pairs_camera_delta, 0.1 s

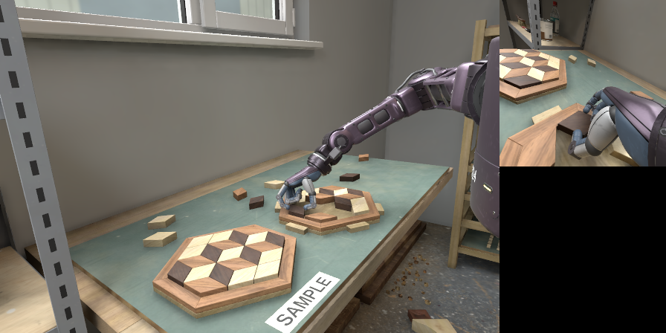R 114 109 810, -5 98 -19, -98 -1 21, 21, tips 14 16 91, 14 61 92, 5 37 56, -8 35 49, -18 34 45. Base. Camera 359, -5 -96 -26

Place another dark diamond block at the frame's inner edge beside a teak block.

position x=-1 y=+2 z=+1 rotation rx=-0.3 ry=+0.0 rz=+0.1 grip=-15 thumb thumb_x=+0 thumb_y=+3 thumb_z=-1 index index_x=+1 index_y=-4 index_z=-1 middle middle_x=+0 middle_y=+0 middle_z=+0 ring ring_x=+0 ring_y=+0 ring_z=-1 little little_x=+0 little_y=+0 little_z=+0 | base forward=+0 left=+0 turn_left=+0.0
